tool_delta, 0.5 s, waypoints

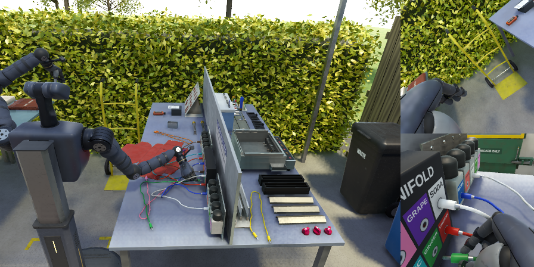R 17 1022 1368, 61 79 1, 2 0 -100, 0, tips 12 36 124, 16 58 126, 6 46 63, -10 44 55, -22 42 50. L -866 492 1602, 0 100 0, 6 0 -100, 96, tips 15 12 123, 21 -106 124, 4 -106 125, -13 -107 122, -28 -104 102. Base. Camera 1081, 2 45 89, 100 -4 0

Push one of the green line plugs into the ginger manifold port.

R506498503495503508499t505517494i503482493m500500499r500500500l500500500 L500500500500500500500 B500500500
